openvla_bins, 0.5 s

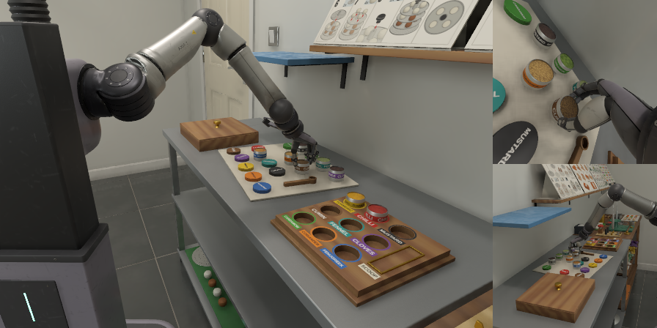R 179 -7 996, 0 92 38, 90 -17 41, 39, tips 13 13 105, 20 66 106, 6 65 105, -8 34 53. Base. Camera 416, 0 -92 -38

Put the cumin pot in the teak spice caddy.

132 118 77 128 155 140 77 128 118 131 128 133 129 128 132 129 128 128 126 128 128 128
